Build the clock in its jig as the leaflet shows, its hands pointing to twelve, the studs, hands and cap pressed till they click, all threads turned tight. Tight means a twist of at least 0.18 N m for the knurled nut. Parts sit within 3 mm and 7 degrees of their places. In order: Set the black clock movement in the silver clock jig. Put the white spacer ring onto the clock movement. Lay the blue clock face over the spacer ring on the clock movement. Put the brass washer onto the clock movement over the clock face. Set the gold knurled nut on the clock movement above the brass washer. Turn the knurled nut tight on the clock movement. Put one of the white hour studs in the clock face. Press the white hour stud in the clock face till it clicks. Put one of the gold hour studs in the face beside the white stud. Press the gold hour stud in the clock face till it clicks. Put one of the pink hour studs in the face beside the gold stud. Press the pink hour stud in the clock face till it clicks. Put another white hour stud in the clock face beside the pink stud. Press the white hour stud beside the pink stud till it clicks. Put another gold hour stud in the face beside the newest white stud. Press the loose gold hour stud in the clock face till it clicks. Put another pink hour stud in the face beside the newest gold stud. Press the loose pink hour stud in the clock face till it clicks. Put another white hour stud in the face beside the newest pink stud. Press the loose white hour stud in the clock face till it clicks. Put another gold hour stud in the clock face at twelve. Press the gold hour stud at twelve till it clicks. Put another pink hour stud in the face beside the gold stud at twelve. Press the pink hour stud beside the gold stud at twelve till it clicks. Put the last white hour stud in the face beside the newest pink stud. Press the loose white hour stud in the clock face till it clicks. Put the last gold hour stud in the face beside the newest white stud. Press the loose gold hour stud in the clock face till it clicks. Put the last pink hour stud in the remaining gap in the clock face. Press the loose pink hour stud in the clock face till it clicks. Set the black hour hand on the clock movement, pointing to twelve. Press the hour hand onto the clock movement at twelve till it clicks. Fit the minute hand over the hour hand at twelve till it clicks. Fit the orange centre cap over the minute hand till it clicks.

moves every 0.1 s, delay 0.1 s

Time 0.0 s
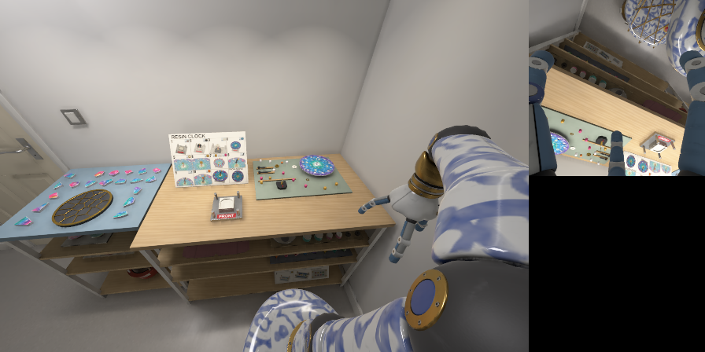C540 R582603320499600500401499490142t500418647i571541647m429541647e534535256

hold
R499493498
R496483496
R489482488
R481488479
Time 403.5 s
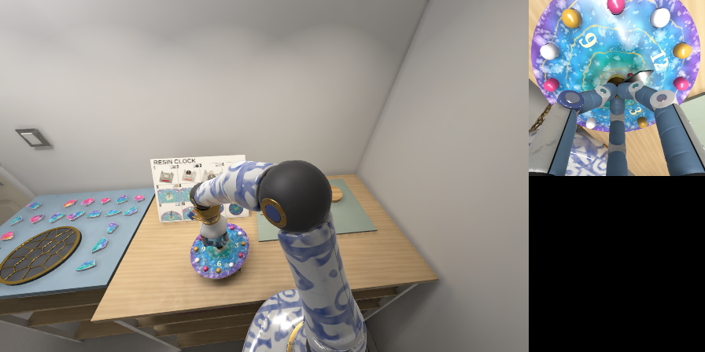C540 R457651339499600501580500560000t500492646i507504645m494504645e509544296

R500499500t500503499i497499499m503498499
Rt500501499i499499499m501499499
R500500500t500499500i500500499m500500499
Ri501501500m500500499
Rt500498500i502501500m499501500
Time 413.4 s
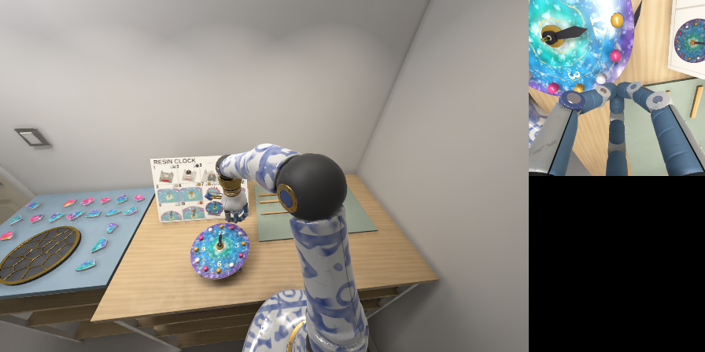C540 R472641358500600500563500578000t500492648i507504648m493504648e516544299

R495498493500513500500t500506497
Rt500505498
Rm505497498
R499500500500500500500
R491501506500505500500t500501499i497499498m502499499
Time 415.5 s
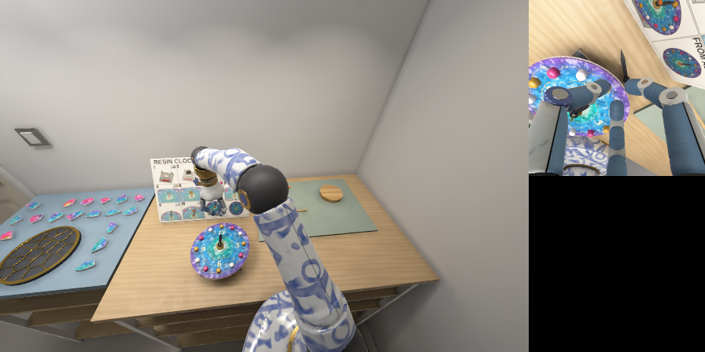C540 R451644370505599489589501545020t500482647i516509647m484509647e498562316

R496508511487490497500t500505500i495497500m504497500
R496508511488490498500t500505500i495497500m505498500
R496508511488490499500t500505500i495497500m505498500
R497507509489492499500t500505500i495497500m505498500
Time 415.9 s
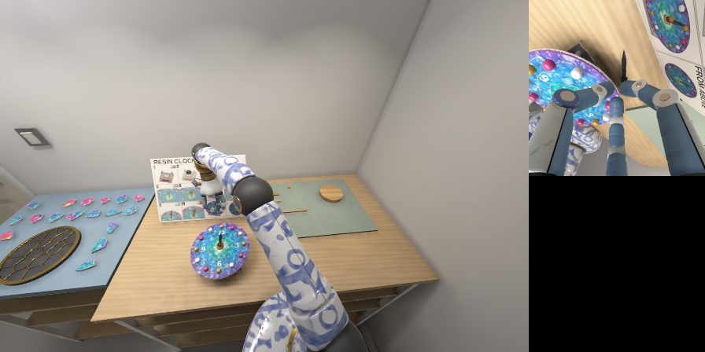C540 R449647374511595472581507558008t500489647i510506647m489506647e492580328

R499505504493496499500t500505500i495497500m505497500
Rt500504500m505497500
Rt500504498i495497497m504497498
R500500499t500506497i492496496m506496496
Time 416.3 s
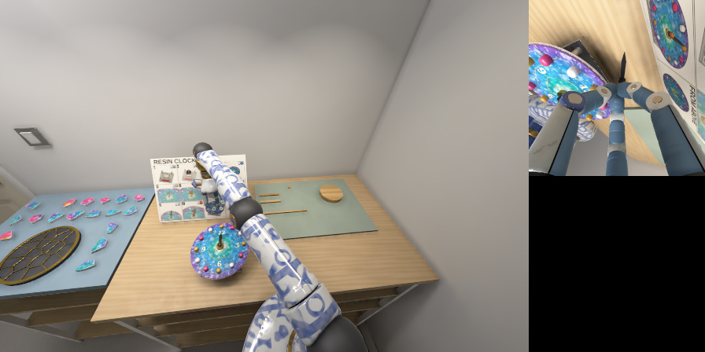C540 R449648376514592464577513563000t500493648i507504648m493505648e486604333

Rm506496496
Ri493496496
hold
hold
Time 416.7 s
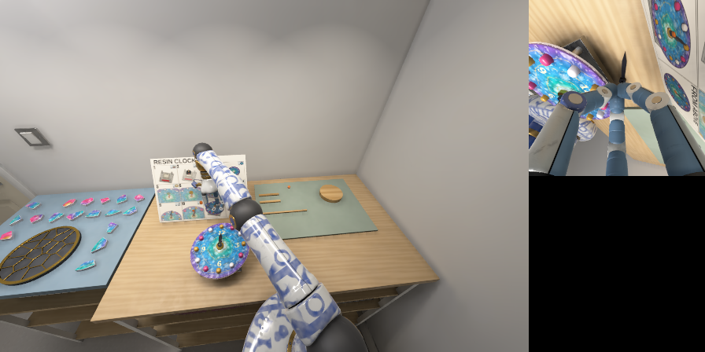C540 R449649376515592463577513563000t500493647i506504648m493504647e486604334

R501505500503499500500
R503511498505499500500
R506513496507499500500
R505515498508499500500
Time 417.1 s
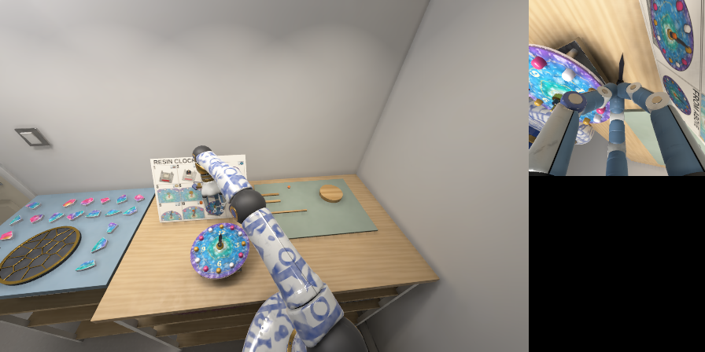C540 R449652376515593468576510564000t500493647i506504648m493504647e488593332

R504515498508499500500
R504515497506499500500t500505498
R503514496
R502514497
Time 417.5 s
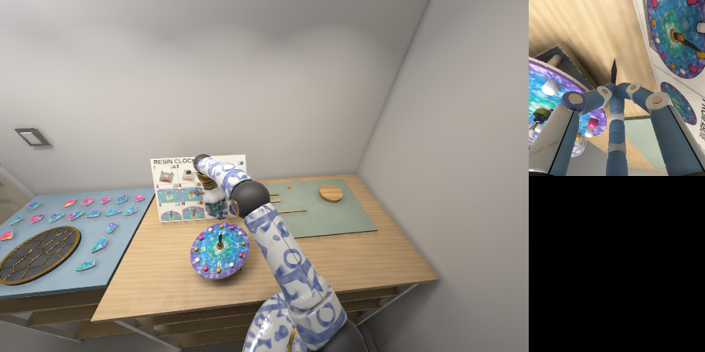C540 R451659375516596477575503566000t500493647i506504648m493504647e491582328

R501513497501500500500t500504497i494497496
R501513497
R501513496
R501514496i494497497
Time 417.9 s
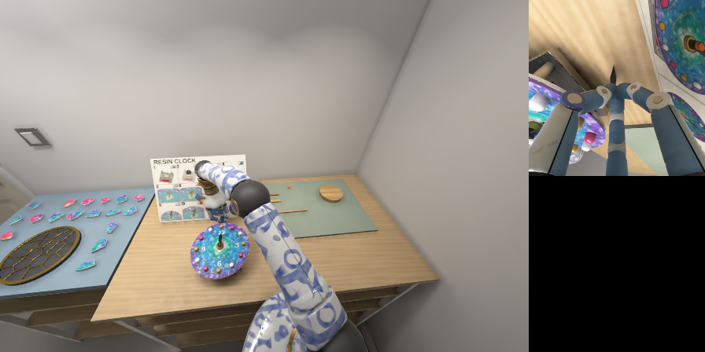C540 R452665373516596478575503566000t500493647i506504647m493504647e491581327

R501510497
hold
hold
R500500500
hold
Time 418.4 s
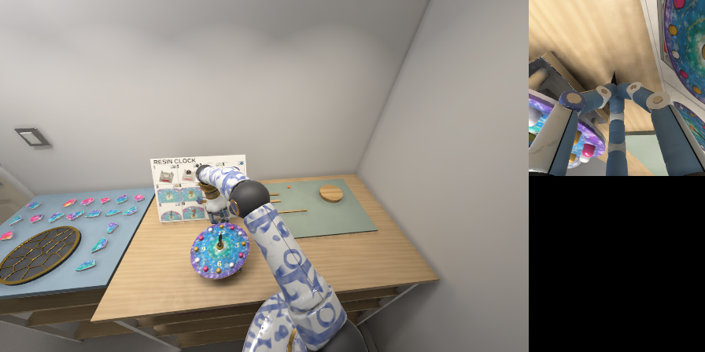C540 R452668372516596478575503566000t500493647i506504647m493504647e490581327

R500502500500500499500
R501506499502499496500
R500507499502499495500
R500505499
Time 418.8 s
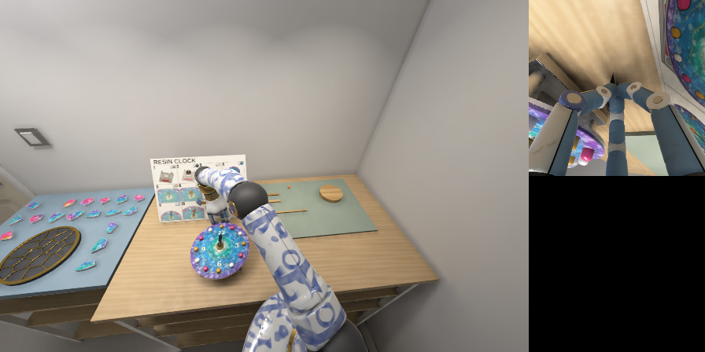C540 R452670372520596479575499566000t500493647i506504647m493504647e489582327

R501503501
R501503500t500504498
R497502501501500501500
R493501502503500503500t500505498i493497496m507496496
